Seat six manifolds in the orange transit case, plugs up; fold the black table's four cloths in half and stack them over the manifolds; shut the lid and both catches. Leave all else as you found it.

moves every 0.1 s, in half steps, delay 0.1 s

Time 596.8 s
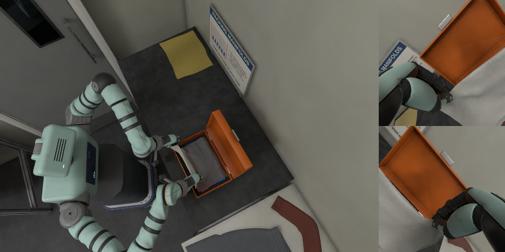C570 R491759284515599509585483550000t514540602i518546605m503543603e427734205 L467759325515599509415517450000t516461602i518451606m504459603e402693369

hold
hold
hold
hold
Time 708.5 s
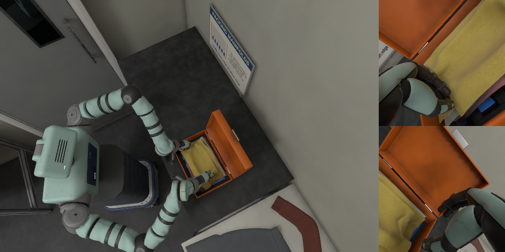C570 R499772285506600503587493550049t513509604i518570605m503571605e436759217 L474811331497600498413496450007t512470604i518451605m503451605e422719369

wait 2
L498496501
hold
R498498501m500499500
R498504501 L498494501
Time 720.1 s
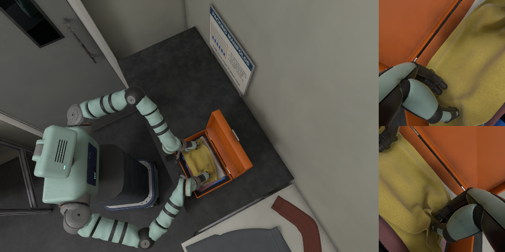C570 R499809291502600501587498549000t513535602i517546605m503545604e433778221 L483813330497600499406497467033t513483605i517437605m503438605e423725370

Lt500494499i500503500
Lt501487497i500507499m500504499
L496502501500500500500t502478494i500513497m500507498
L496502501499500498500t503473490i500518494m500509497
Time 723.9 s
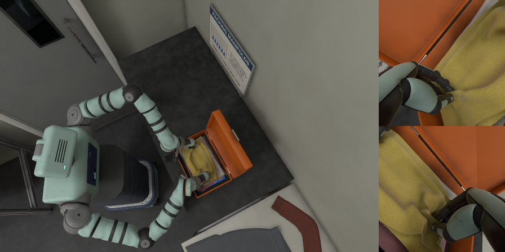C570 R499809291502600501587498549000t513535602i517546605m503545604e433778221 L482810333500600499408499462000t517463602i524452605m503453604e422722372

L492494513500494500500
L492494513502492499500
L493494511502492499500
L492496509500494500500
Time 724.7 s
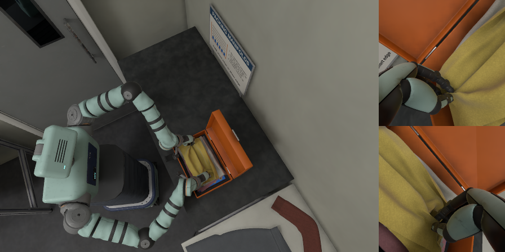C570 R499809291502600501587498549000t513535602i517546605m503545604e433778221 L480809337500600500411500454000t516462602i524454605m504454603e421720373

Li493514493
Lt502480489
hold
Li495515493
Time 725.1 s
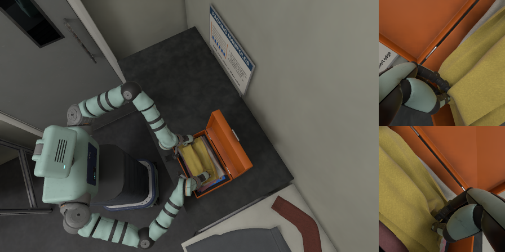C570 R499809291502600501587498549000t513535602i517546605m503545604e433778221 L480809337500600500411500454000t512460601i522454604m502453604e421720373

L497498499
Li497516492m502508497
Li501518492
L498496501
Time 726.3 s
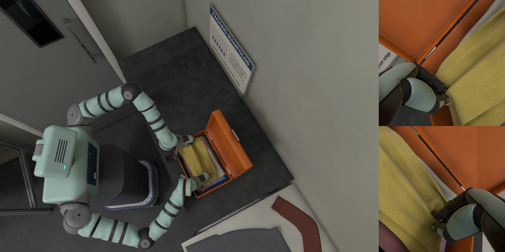C570 R499809291502600501587498549000t513535602i517546605m503545604e433778221 L480809337500600500411500454000t510460602i517453605m503453605e421720373

R492506501 L495506497
R492506501 L495506497
Rt503520490i500484492m501495497 L496502499t506483491i499516492m501508496
Rt501506497i500496497m501503499 Lt504498498i500504497m500499499
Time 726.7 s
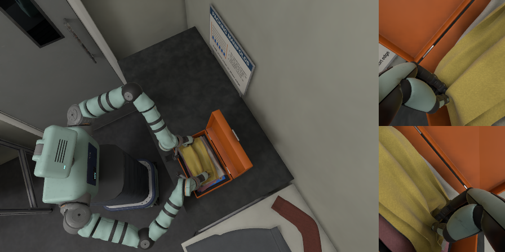C570 R498811291502600501587498549000t513535602i517546605m503545604e432779220 L479811337500600500411500454000t510460602i517453605m503453605e421721373

Rt500489501i501510500m500512501 Lt502516502i499491500m500490500
Rt500483502i502514500m500513501 Lt500522503i496485501m500488500
Rt500481503i501515501m500513502 Lt502524503i498485501m500488500
Rt500489502i501508501 Lt500513501i499492500m500494500
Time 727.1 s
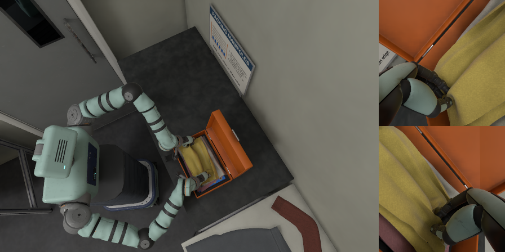C570 R498811291502600501587498549013t513528603i517553605m503554605e432779220 L479811337500600500411500454012t512471603i519447605m504445605e421721373

Rt500494500m500503500 Lt500504500
Rt500498500 Li500501500
hold
hold
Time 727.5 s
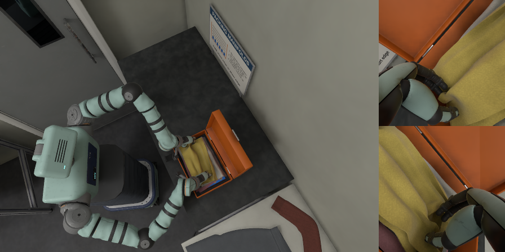C570 R498811291502600501587498549031t513517604i518561605m503560605e432779220 L479811337500600500411500454031t513483604i518439605m504439605e421721373

L496496501
R496494499 L496492501
R496488499m500501500 L497488499i500499500
R498482501 L497484499
R498478501 L496482501
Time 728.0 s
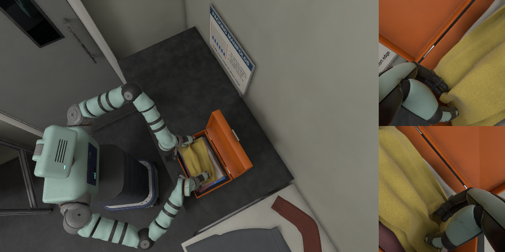C570 R497810291502600501587498549031t513517605i518561605m503561605e432779220 L479810337500600500411500454030t513482604i518440605m504439605e421720373

R496476499t500501500 L496480501
R496476499 L496480499m500499500
R496474499 L496478499
R495468497500502500500t500499500i500501500m500501500 L495474497t500501500i500499500
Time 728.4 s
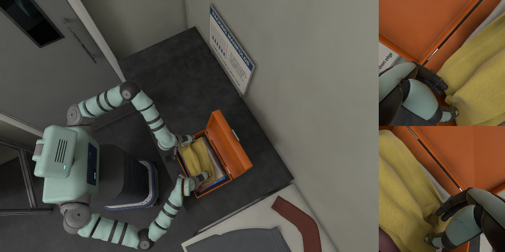C570 R497806291502600501587498549031t513517605i518561605m503561605e433777220 L479806336500600500411500454031t513482604i518439605m504439605e420718373

R494460494501502497500 L494468496499500498500
R491450491t500497500i500503500m500502500 L491460492501500497500t500502500i500498500m500498500
R489442487503502495500t500498500m500502500 L487452485503500495500
R489438485503502495500t500497500i500503500m500503500 L484448482503500495500t500503500i500498500m500498500
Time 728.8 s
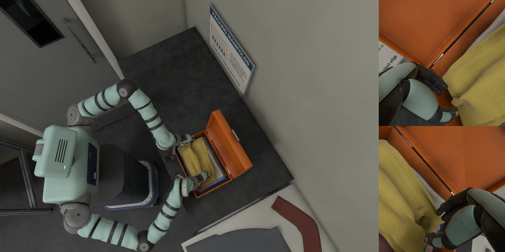C570 R496798289503600502587497548033t513516605i518562606m503562605e433773218 L478800335501600500411501454033t513483604i518438605m504438605e418713373

R488438483503502495500 L484446482503500495500t500502500
R489438485503502495500t500497500i500502500m500503500 L484444482504500494500t500503500i500498500m500498500
R489436487503502495500 L485444482504500494500
R489438485503502495500t500497500i500502500m500502500 L484444482503500495500t500502500i500498500m500497500
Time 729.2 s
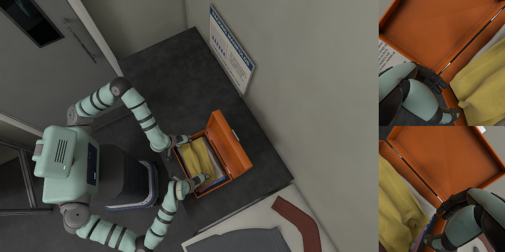C570 R494784286507600504588492547039t513514605i518565606m503565605e433767214 L475788331506600503411506454037t512486604i518436605m504436605e414706371

R489440487503502495500t500498500 L484444482503500495500
R490450489503502495500i500502500m500501500 L484444484503500495500t500502500i500498500m500498500
R492464494 L485448486503500495500i500498500
R497478497 L487458487503500495500m500499500
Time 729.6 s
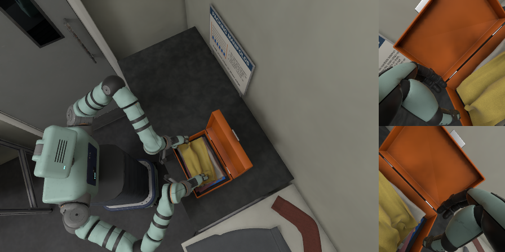C570 R493772283512599506588487545043t512511605i518567606m503567605e433761210 L472776327510599505412511455042t512488604i518434605m503433605e409699369

R497490499500500500500 L491470492
L494482496501500497500
hold
L498496501500500500500
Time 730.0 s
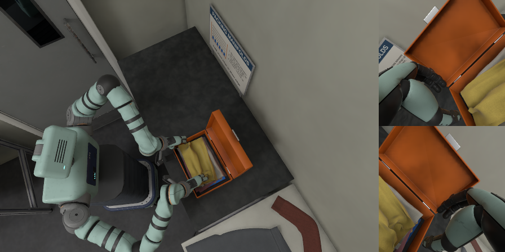C570 R492770282512599506588487545044t512511605i518568606m503568605e433759210 L470770325513599506412514455044t512489604i518432605m503432605e406695367

hold
hold
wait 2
L497498503
hold
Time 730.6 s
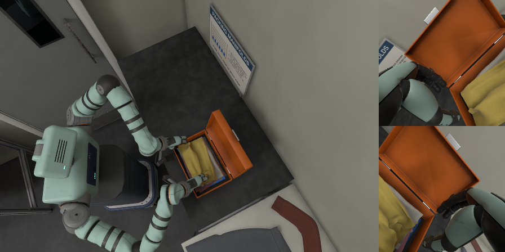C570 R492770282512599506588487545044t512511605i518568606m503568605e433759210 L470770325513599506412514455044t512489604i518432605m503432605e406695367

hold
hold
R501502504
R504510507t500501500i499499500
R510520511500502500500m500499500
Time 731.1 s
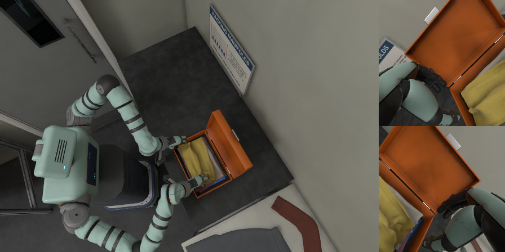C570 R493771282512599506588487545044t512511605i518568606m503568605e433760210 L470770325513599506412514455044t512489604i518432605m503432605e406695367

R515528514t500502500i500498500m500498500
R516532518t500505500i500497500
R518534517499502498500t500502500m500498500
R518534517t500505500i500497500
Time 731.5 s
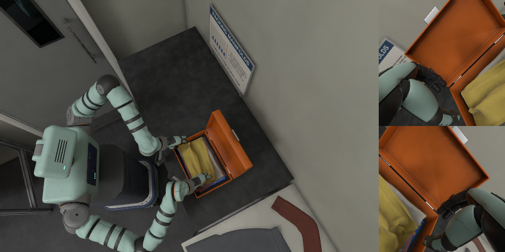C570 R497778286512599506589487544039t512514605i518565606m503566605e434763213 L470770325513599506412514455044t512489604i518432605m503432605e406695367

R518534517t500501500m500498500
R518536517502502499500t500503500i500497500
R518536517t500500499i500499500m500498500
R519534519499502498500t500500499
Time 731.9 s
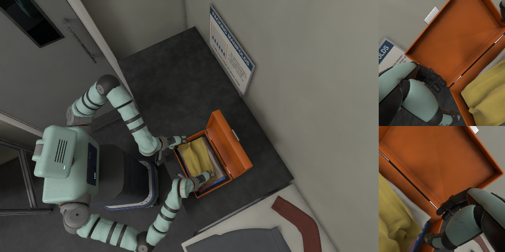C570 R502786289512599506589487543034t513517605i518562606m503564605e435768218 L470770325513599506412514455044t512489604i518432605m503432605e406695367

R519534519t500501500i500499500m500498500
R518536517499502498500t500504500i500496499m500499500
R518536517t500501501i500498500m500498500
R518534517t500504500i500496500
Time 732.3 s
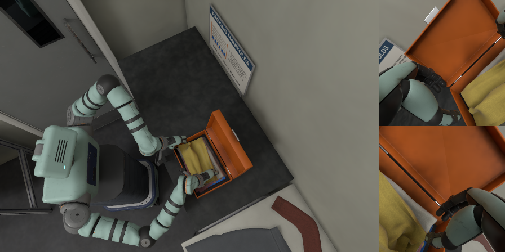C570 R507795293512599505590487542030t513518604i518560605m503562605e435772223 L470770325513599506412514455044t512489604i518432605m503432605e406695367

R518534515500502500500t501509498i500493499m500496499
R515530514t500501500i501500500m500498500
R510526511501502497500t500498500i500502500
R504520507
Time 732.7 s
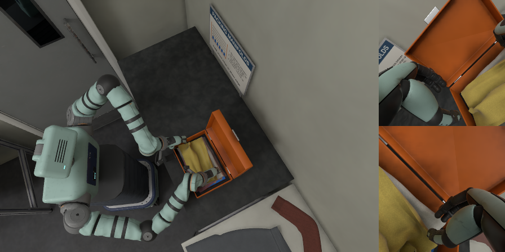C570 R511803296512599506590487541022t513523604i518557605m503559605e436774229 L470770325513599506412514455044t512489604i518432605m503432605e406695367

R501516504
R500514500i500501500
R500512500
R499514503
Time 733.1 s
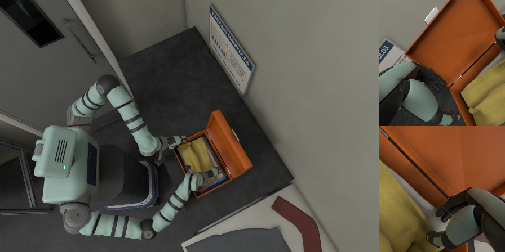C570 R512807297513599506590486540027t513520604i518559605m503559605e435777230 L470770325513599506412514455044t512489604i518432605m503432605e406695367

R499514503
R498512501
R498512501
R498508501
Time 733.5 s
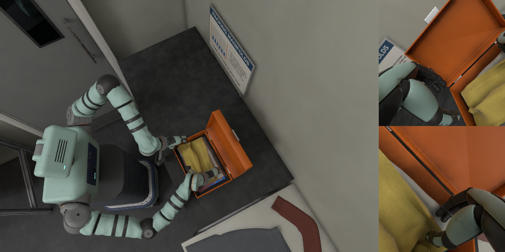C570 R512811297513599506590486540027t513520604i518560605m503559605e435778231 L470770325513599506412514455044t512489604i518432605m503432605e406695367

R498502501
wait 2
Rt500501500i500498500m500498500
Rt500505500i500497500
Rt500501500i500499500
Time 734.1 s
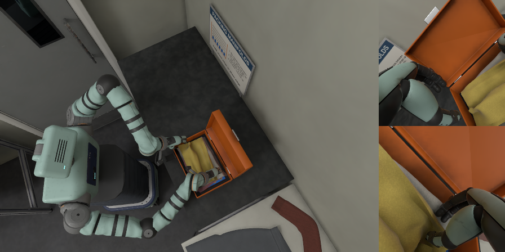C570 R512812297513599506590486540026t513520604i518559605m503558605e435779231 L470770325513599506412514455044t512489604i518432605m503432605e406695367

Rt500506499i500496499m500498499
Rt501513497i500491498m500495499
Rt500501500i500499500m500500501
Rt500507498i500496499m500497499
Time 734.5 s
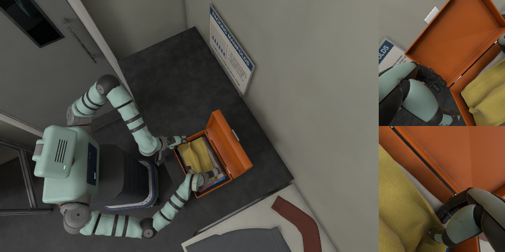C570 R512812297513599506590486540012t513529603i518552604m503555604e435779231 L470770325513599506412514455044t512489604i518432605m503432605e406695367

Rt500507498i500495499m500496499
Rt501510497i500493498
Rt502515494i499490496m500494498
Rt502515493i499489496m500494498
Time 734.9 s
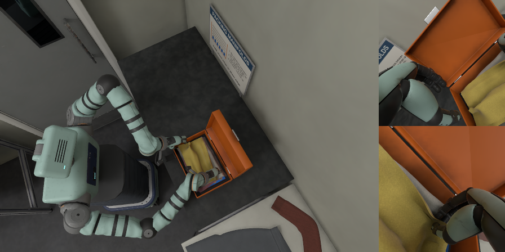C570 R512812297513599506590486540002t514535601i518548603m503551604e435779231 L470770325513599506412514455044t512489604i518432605m503432605e406695367

Rt502515493m500494498
Rt502515493i500488496
Rt502517492i500486495m501496499
Rt503518491i499485494m501495499
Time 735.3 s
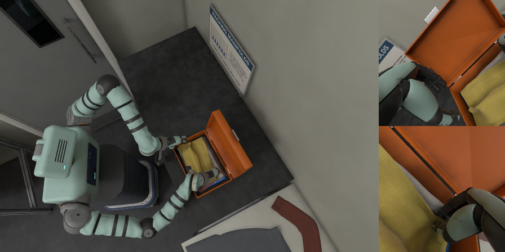C570 R512812297513599506590486540000t513537601i518548604m503547602e435779231 L470770325513599506412514455044t512489604i518432605m503432605e406695367

Rt503518491i498485494
Rt503518491i498485493m500494498
Ri498484493
Rt503519490m500494497
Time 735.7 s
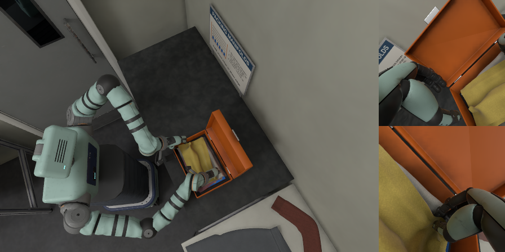C570 R512812297513599506590486540000t513539601i522546604m504546603e435779231 L470770325513599506412514455044t512489604i518432605m503432605e406695367

Rt503518491i494488494m500493497
hold
Ri495487494
Ri499485493m501492497
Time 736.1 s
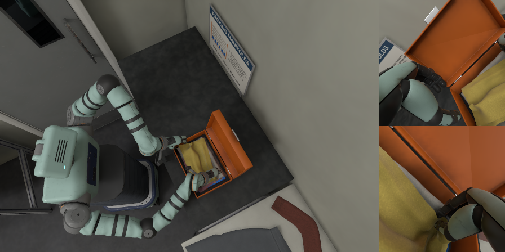C570 R512812297513599506590486540000t510540601i517546604m503547604e435779231 L470770325513599506412514455044t512489604i518432605m503432605e406695367

hold
Rt507518491m501490496
hold
R498496501499500498500i501484492m501490495
R499494503501498496500
R499490503503498495500
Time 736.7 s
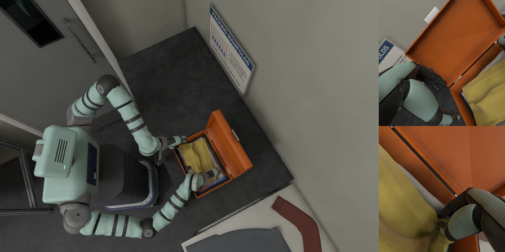C570 R513812297514599506590485541000t509540601i516546604m502548605e435779231 L470770325513599506412514455044t512489604i518432605m503432605e406695367

R501488502504498492500
R503488503503496491500
R506490504504496492500
R506494506504498494500
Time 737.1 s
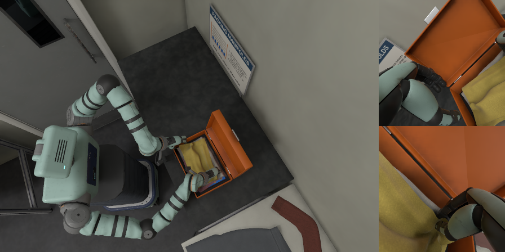C570 R514810298519598509588479542000t509540601i517546604m503548605e434780230 L470770325513599506412514455044t512489604i518432605m503432605e406695367

R506496506502498493500
R506494506502496493500t507519490
R506494506504496494500
R506494506504496492500m501489495
